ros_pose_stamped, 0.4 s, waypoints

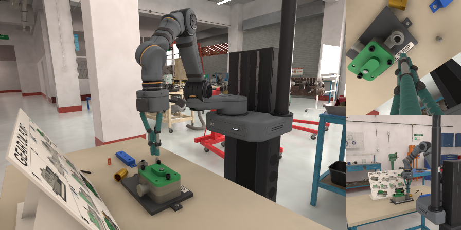R 499 56 897, 0 0 -100, 0 -100 0, 2. Base. Camera 815 610 1139, -56 -80 -19, -81 58 -3
pose: {position: {x: 0.4989, y: 0.0556, z: 0.8968}, orientation: {x: -1.000, y: -0.002, z: 0.001, w: 0.001}}
gripper: {position: 0.0019}
base: {forward: 0.0000, left: 0.0000, turn_left: 0.000}

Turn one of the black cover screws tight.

pose: {position: {x: 0.5043, y: 0.0632, z: 0.8803}, orientation: {x: -1.000, y: -0.002, z: 0.001, w: 0.001}}
gripper: {position: 0.0000}
base: {forward: -0.0001, left: 0.0002, turn_left: 0.000}
